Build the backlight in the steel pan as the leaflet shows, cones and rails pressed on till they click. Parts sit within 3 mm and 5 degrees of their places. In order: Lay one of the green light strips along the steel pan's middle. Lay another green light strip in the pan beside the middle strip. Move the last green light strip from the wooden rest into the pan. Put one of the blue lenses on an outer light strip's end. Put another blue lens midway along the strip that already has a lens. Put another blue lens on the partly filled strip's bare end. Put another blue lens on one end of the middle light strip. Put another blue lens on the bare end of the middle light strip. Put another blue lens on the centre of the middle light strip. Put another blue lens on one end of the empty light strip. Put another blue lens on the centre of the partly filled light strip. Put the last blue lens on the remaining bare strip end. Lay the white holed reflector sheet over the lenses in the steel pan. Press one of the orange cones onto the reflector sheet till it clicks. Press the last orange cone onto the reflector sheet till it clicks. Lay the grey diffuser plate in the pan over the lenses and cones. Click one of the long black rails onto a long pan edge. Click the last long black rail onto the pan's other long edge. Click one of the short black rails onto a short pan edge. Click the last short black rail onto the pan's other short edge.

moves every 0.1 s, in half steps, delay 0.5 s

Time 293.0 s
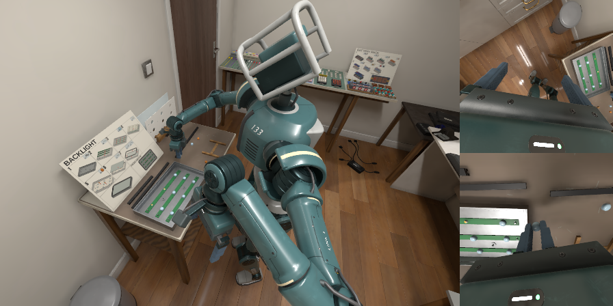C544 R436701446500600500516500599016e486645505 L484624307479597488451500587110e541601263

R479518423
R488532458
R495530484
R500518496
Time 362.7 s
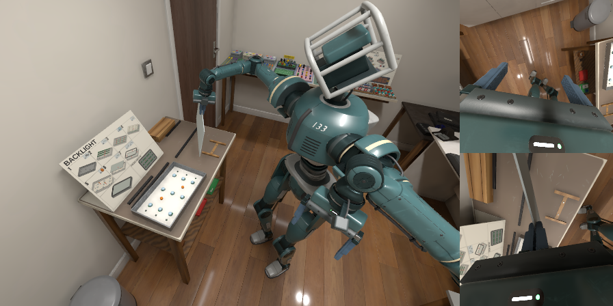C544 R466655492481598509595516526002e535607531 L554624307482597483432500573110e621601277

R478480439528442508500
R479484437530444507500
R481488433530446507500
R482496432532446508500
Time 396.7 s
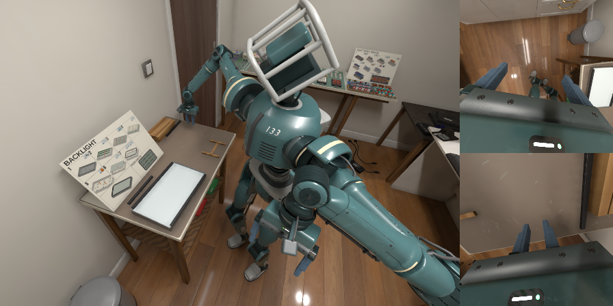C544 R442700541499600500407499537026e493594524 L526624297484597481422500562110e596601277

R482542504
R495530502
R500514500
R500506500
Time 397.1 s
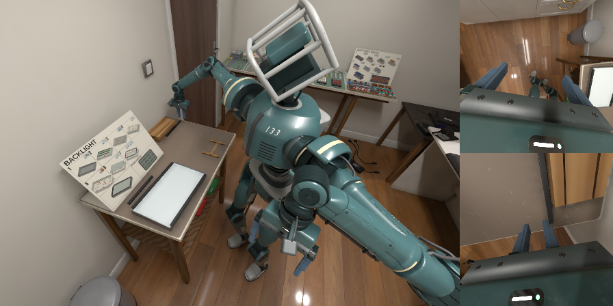C544 R424702552498600500407499537026e477609518 L526624297485597481422500562110e596601277

hold
hold
hold
R501500498
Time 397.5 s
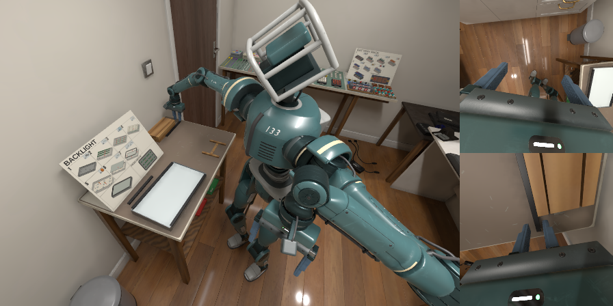C544 R420709553498600500407498537026e472616514 L526624297485597481422500562110e596601277

hold
hold
hold
R499512502
R499522502
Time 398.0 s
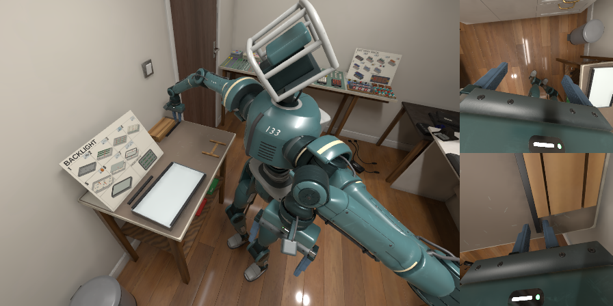C544 R420710553498600500407498537026e472616514 L526624297485597481422500562110e596601277

R502528501
R502524501498500499500
R500518500
R500514500
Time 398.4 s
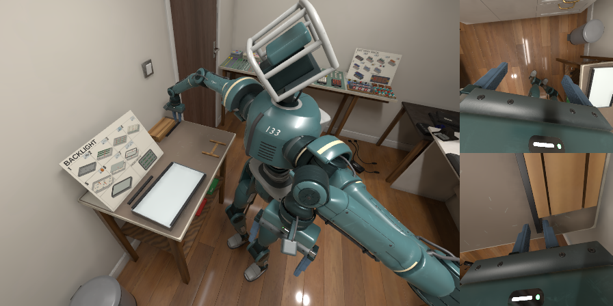C544 R420711553498600500407498537026e471617514 L526624297485597481422500562110e596601277

hold
hold
hold
R500500500500500500474
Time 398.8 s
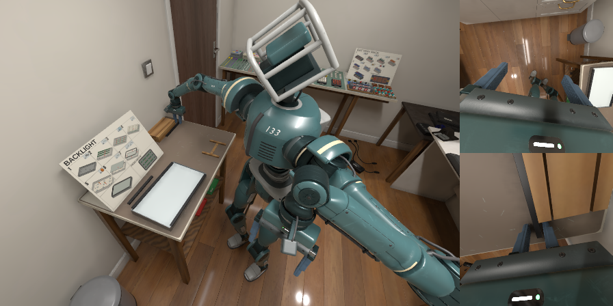C544 R420716553499600499407499537026e469623511 L526624297485597481422500562110e596601277

hold
hold
hold
hold
hold
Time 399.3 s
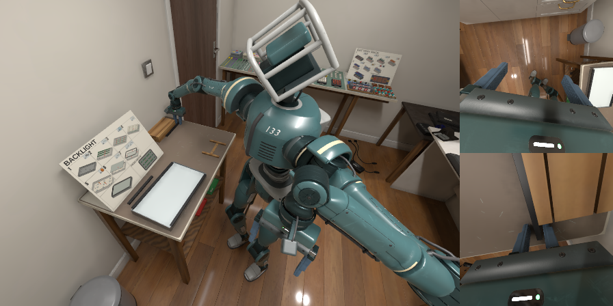C544 R420716553499600500407499537026e469624510 L526624297485597481422500562110e596601277

hold
hold
R510498498
R519496494
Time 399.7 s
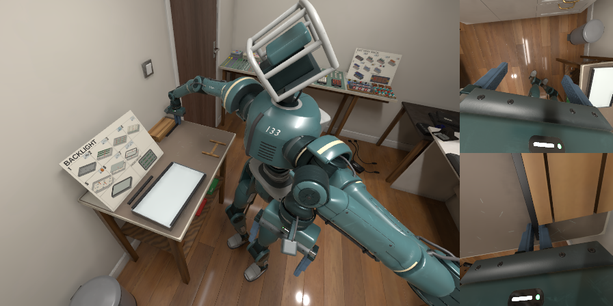C544 R420716553499600499407499537011e469624510 L526624297485597481422500562110e596601277

R524496493
R527500492
R523502492
R517502493
R508502498
hold
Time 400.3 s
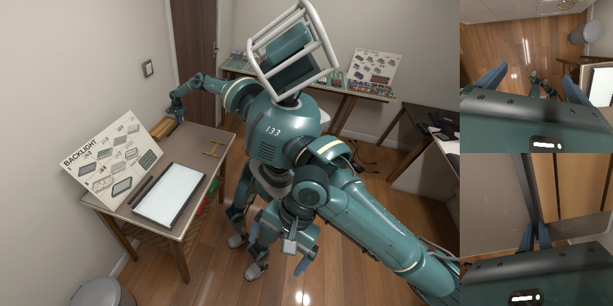C544 R424716552499600500407499537011e471618514 L526624297485597481422500562110e596601277

hold
hold
hold
hold
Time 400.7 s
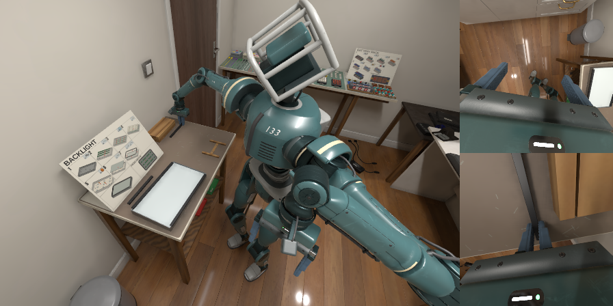C544 R427716551499600500407499537011e474615516 L526624297485597481422500562110e596601277

hold
hold
R500502500500500500515
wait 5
R496500491
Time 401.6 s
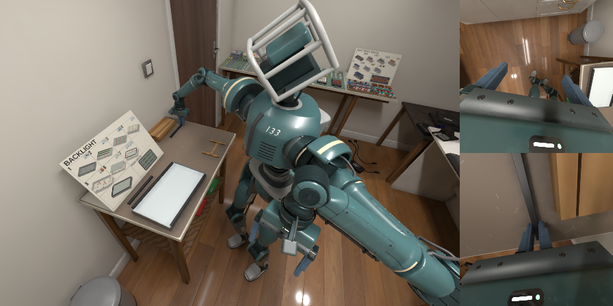C544 R427717551499600500407499537015e474615516 L526624297485597481422500562110e596601277

R490498472
R483498455
R480498444
R481498447
R484498458
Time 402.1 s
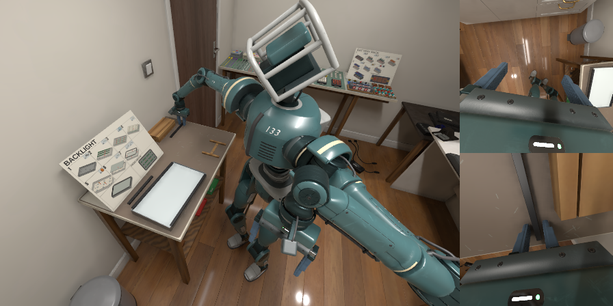C544 R427717551499600500407499537026e474615516 L526624297485597481422500562110e596601277

R492500473501500498500
hold
R499500497500500500500
R500500500
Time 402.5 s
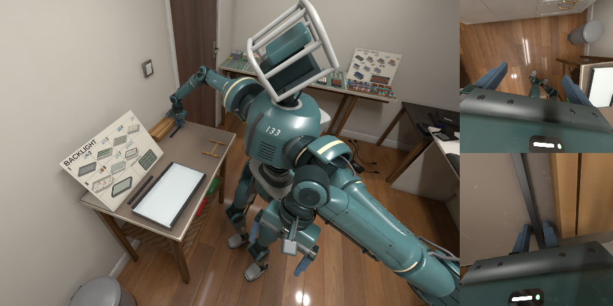C544 R423716539499600499407499537026e474613516 L526624297485597481422500562110e596601277

hold
R500500500500500500474
hold
hold
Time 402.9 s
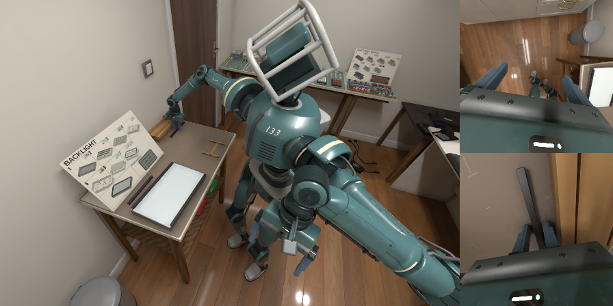C544 R421716536499600500407500537026e474612516 L526624297485597481422500562110e596601277

hold
hold
hold
hold
hold
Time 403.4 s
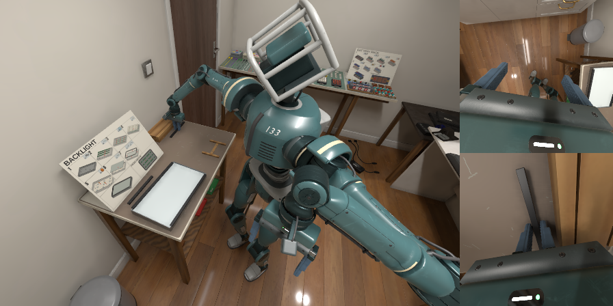C544 R421716536499600500407499537012e474612516 L526624297485597481422500562110e596601277

R500470500
R502438496500502500500
R512424473498516499500
R525434441495532497500e554456526
R536462411493546496500
R544486387491558495500
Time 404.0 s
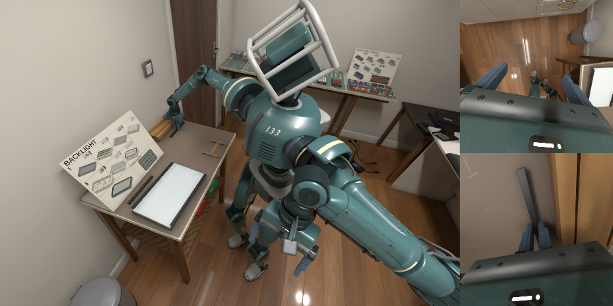C544 R421714536500600500407500537011e475611517 L526624297485597481422500562110e596601277

R549498379491564495500
R550500375490566497500
R549502374488566496500
R547500378489566494500
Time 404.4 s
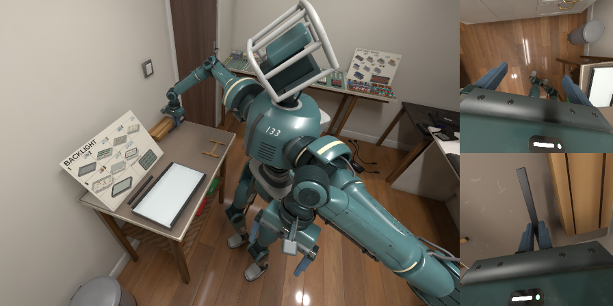C544 R426701524500600497417502556011e485602522 L526624297485597481422500562110e596601277

R548500376489566494500
R547500378489564494500
R546500379488564496500
R546500384491564495500
